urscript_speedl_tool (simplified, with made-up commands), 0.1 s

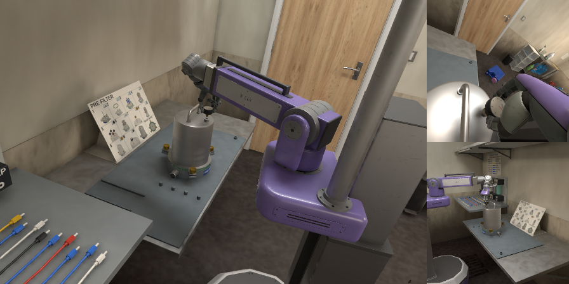R 52 525 1215, -1 100 -3, 86 2 52, 36, tips 15 20 122, 23 70 123, 6 71 123, -8 29 64, -17 31 57. Base. Camera 1555, 7 49 87, 99 -14 0

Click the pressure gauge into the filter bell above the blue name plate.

speedl(in_tool([-0.003, 0.003, 0.024, 0.00, 0.00, 0.00]), a=5)
rq_move(198)
set_thumb([0.000, 0.000, 0.000])
set_index([0.000, 0.000, 0.000])
set_middle([0.000, 0.000, 0.000])
set_ring([0.000, 0.000, 0.000])
set_little([0.000, 0.000, 0.000])
set_base([0.000, 0.000, 0.00])
